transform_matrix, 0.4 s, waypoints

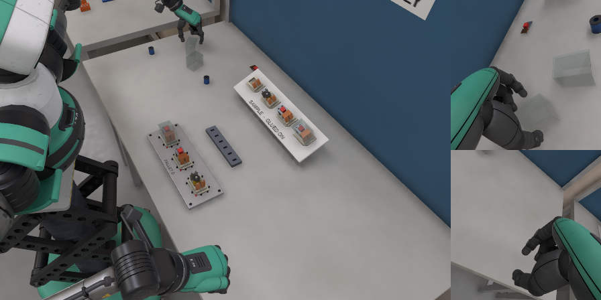R 378 -410 182, 0 0 -100, 96 26 0, 14, tips 15 26 124, 15 67 126, 7 44 74, -10 40 66, -21 39 59. L 464 571 56, 0 0 -100, -94 35 0, 38, tips 15 -11 124, 15 -83 125, 6 -44 74, -10 -40 66, -22 -39 60. Base. Camera 361 -641 846, 13 62 -77, 98 -18 2
right matrix: -0.263 0.965 0.000 0.378 0.965 0.263 0.002 -0.410 0.002 0.001 -1.000 0.182; gripper: 0.014; thumb: 0.015 0.026 0.124; index: 0.015 0.067 0.126; middle: 0.007 0.044 0.074; ring: -0.010 0.040 0.066; little: -0.021 0.039 0.059
left matrix: -0.349 -0.937 -0.002 0.464 -0.937 0.349 0.001 0.571 0.000 0.002 -1.000 0.056; gripper: 0.038; thumb: 0.015 -0.011 0.124; index: 0.015 -0.083 0.125; middle: 0.006 -0.044 0.074; ring: -0.010 -0.040 0.066; little: -0.022 -0.039 0.060
base: 0.000 0.000 0.000

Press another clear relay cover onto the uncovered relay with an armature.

right matrix: -0.263 0.965 0.001 0.378 0.965 0.263 0.003 -0.410 0.002 0.001 -1.000 0.182; middle: 0.006 0.044 0.074; ring: -0.010 0.040 0.065
left matrix: -0.348 -0.937 -0.002 0.464 -0.937 0.348 0.001 0.570 -0.001 0.002 -1.000 0.046; gripper: 0.037; thumb: 0.015 -0.013 0.124; index: 0.015 -0.082 0.125; middle: 0.006 -0.044 0.073; ring: -0.010 -0.041 0.066; little: -0.021 -0.039 0.060
